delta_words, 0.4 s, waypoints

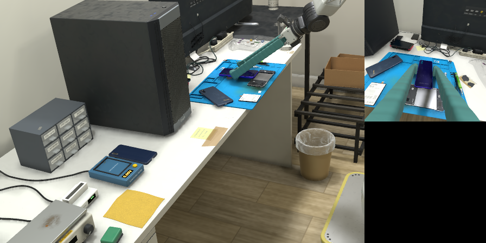R 156 880 2015, -72 60 33, 42 0 91, 74. Camera 922, -5 48 87, 99 11 0

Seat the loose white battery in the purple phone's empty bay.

R left 26 down 6 away 21 tipaway 1 tipleft 3 close 9
